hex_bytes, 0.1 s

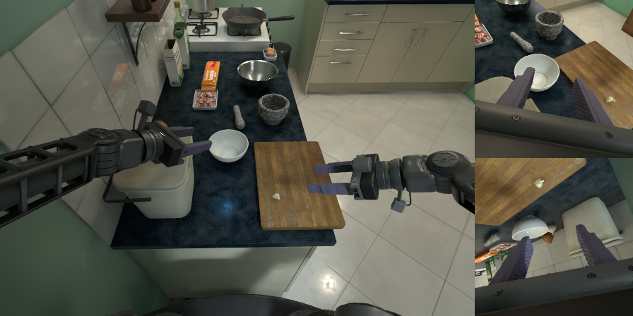R 209 518 378, -76 55 34, -46 -9 -88, 65. L -104 445 456, 51 53 67, 75 10 -65, 57. Camera 705, 0 75 66, 100 0 0

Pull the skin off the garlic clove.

8237DA8E78208CB7FA7D78308408368157FE81B92D
